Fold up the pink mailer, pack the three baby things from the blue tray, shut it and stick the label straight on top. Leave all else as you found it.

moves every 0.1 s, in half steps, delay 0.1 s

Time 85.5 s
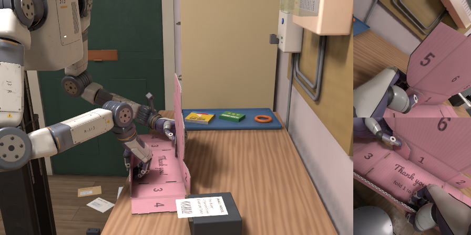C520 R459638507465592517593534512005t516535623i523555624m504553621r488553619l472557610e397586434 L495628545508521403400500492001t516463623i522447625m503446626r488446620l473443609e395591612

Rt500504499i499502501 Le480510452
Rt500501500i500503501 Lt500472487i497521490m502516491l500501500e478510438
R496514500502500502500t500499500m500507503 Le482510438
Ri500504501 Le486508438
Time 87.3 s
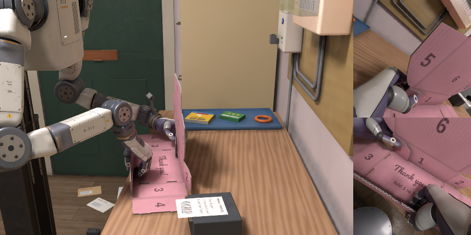C520 R459637507466592517594532512008t515535623i521557625m504557623r488553621l472557610e397586434 L495628545508521403400500492001t516463623i521447625m505447626r488446620l473444609e391594597

R500500500500500500500
hold
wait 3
R502512500502500502500m500502501 L496500498t499486495i499511495m500508495r500502499
R500520500502500504500t500499500i500502500m500503501r499504500l500503500 L494502497t500499500i500501500m500501500r500501500e497498512
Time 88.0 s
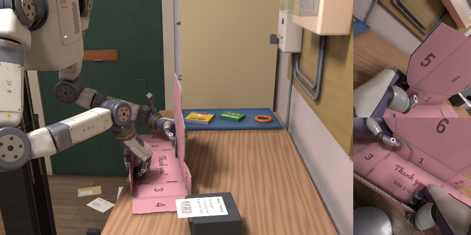C520 R459637507466593517594532512008t515535623i521557625m504557624r488554621l472557610e396586434 L495628545508521403400500492001t516463623i521447625m505447625r488446621l473445609e391594597

R498520500501500506500t499497501i500505501m500506502r500505500l500506500 L492502495t500502500i500498500m500498500r500498500l500498500e496498520
R496520500t499497501m500508503r499511501l500506500 L491502493t500503500i500496500m500496500r500496500l500498500e496496522
Rt500498501i501507502m500509504r500512502l500505500 L490502495500502502500t500510500i500486500m500492498r500488500l500489500e496496520
Ri501508502m500511505 L490502499t500520501i500481500m500479499r500483500l500480500e496496520
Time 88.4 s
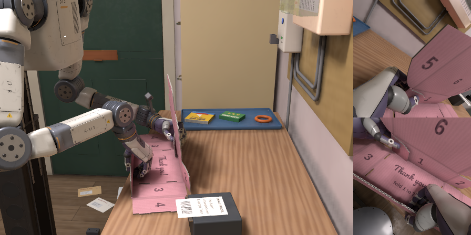C520 R460638507465592518594533512011t515531624i520557624m504555622r488554619l472563610e397586434 L494628544508521403400501492007t516466623i521445625m505444626r488443621l473442609e390593600

Ri501509502m499512505r499513504 L491502509t500518500m500481499r500488500l500481499e494496524
Ri501510502m499513505r499513504 L492500521t499506500m499490500r500492500l500489499e493494529
Rm499514506r499514504 L495500530500500500500m499499500r499497500l500498500e495492534
Ri501510502m499515506r499514504 L497502534t500496501e497492530
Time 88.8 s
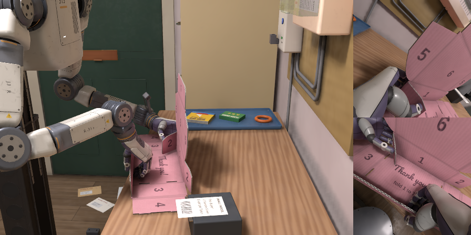C520 R459638507465592518594533512014t515529625i521559624m504557622r488557619l472565610e397586434 L492628545507521403400500493043t515484624i521427625m505424625r488428622l473423609e389592604

Rt499502500i500510503m499516507r499515504 L496502538
R500522500i500510503m499517507r499516505 L495500548t500500501i501500500r500499500
Rt500503499i500511503m499518507r499516505 L496494560t500501500
Rm500519506r498517505 L495490570502502500500t500505500i500496500m500496501r500495500l500495500
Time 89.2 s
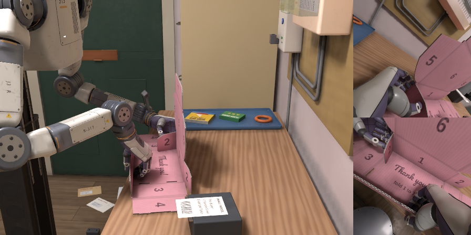C520 R459637507466592517594533512015t515530625i521561625m504558623r488559619l472565610e397586434 L490628554507521403400500493041t515481625i521424625m504425625r487425622l473423609e388590610

Rm500520506r498517505 L485492573512506501500m500496500
Ri501511503m500521507r498518505 L471496572520510500500t500505500i500495500m500495500r500495500l500495500
Ri501512503m500522507r498519505 L462500565528514501500t500505500i500495500m500495500r500495500l500496500
Rm500523507r498520505 L456504560534516499500t500505500i500496500m500495500r500495500l500496500
